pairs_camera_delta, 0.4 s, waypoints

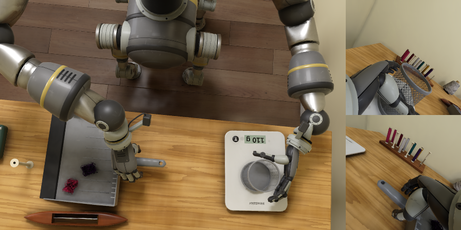R -92 126 963, 21 17 96, 4 98 -19, 48, tips 13 9 104, 18 70 105, 4 70 105, -10 70 102, -23 71 92. L 231 161 933, -94 31 12, -29 -94 17, 81, tips 12 22 96, 18 -101 97, 4 -101 98, -11 -102 95, -23 -96 79. Camera 1022, 1 -19 -98

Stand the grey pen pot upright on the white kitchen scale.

R: position x=+0 y=-2 z=-13 thumb thumb_x=+0 thumb_y=+0 thumb_z=+0 index index_x=+0 index_y=+0 index_z=+0 middle middle_x=+0 middle_y=+0 middle_z=+0 ring ring_x=+0 ring_y=+0 ring_z=+0 little little_x=+0 little_y=+0 little_z=+0 | L: position x=+12 y=-5 z=-6 thumb thumb_x=+0 thumb_y=+1 thumb_z=+0 index index_x=+0 index_y=+0 index_z=+0 middle middle_x=+0 middle_y=+0 middle_z=+0 ring ring_x=+0 ring_y=+0 ring_z=+0 little little_x=-1 little_y=-2 little_z=-2
